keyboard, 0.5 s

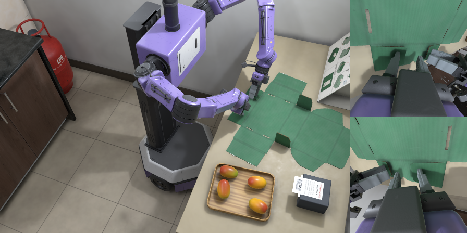R 233 1413 1109, 28 86 42, -48 50 -72, 46. L 289 1412 1191, -28 86 -43, -48 -51 -72, 46. Base. Camera 2251, -6 79 60, 100 7 0

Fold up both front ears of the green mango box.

R> a3 r15 s8 L> d5 r16 w6
